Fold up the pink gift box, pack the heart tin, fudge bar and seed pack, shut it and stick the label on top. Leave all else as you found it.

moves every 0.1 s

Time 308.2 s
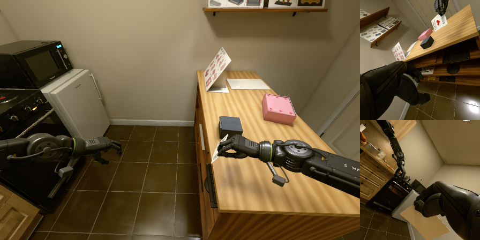C540 R538601326440576525430435528000t512538603i519544605m505545604r492536547l482535543e629567255 L441610329516598514429521433035t513484605i520437605m505436605r492466556l482467550e379544252 E496539

B492481507
B490477509
B489473511
B488469512
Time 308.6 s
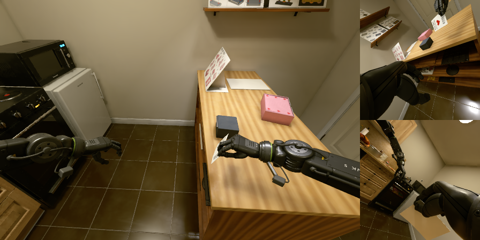C540 R538601326439576525430435528000t512538603i519544605m505545604r492536547l482535543e628567255 L441610329515598514429521433035t513484605i520437605m505436605r492466556l482467550e378544252 E496539

B486465513
B484461515
B483458517
B482454518
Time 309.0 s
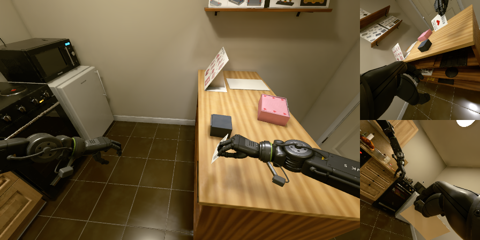C540 R538601326439576525430435528000t512538603i519544605m505545604r492536547l482535543e628567255 L441610329515598514429521433035t513484605i520437605m505436605r492466556l482467550e378544252 E496539

B480451519
B479448520
B478445521
B478442523
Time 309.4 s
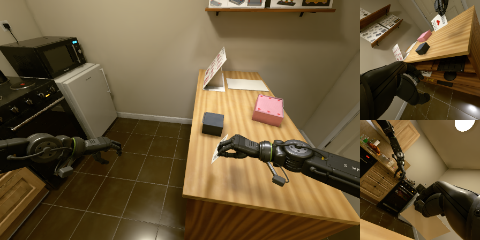C539 R538601326439576525430435528000t512538603i519544605m505545604r492536547l482535543e628567255 L441610329515598514429521433035t513484605i520437605m505436605r492466556l482467550e378544252 E496539

Rt502526485 B477440524
B475438524
B474435525
B474433526
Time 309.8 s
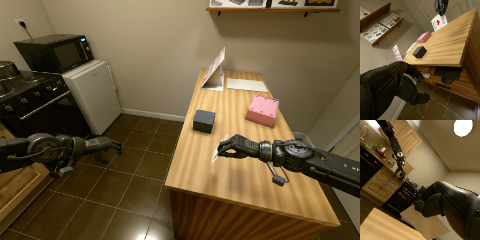C540 R538601326439576525430435528000t512538603i519544605m505545604r492536547l482535543e628567255 L441610329515598514429521433035t513484605i520437605m505436605r492466556l482467550e378544252 E496539

B474432527
B473431527
B472429527
B472428528
